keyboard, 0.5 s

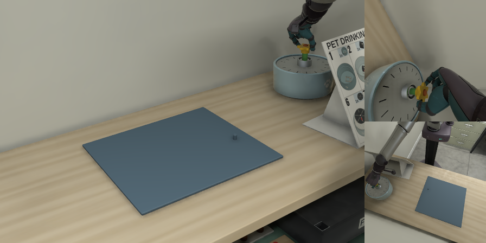R 391 477 1460, 40 87 29, -59 0 81, 29, tips 14 16 124, 15 75 125, 6 45 62, -10 43 56, -22 42 51. Base. Camera 636, -2 45 89, 100 5 0

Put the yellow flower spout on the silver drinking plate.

> a1 f4 w1 x15
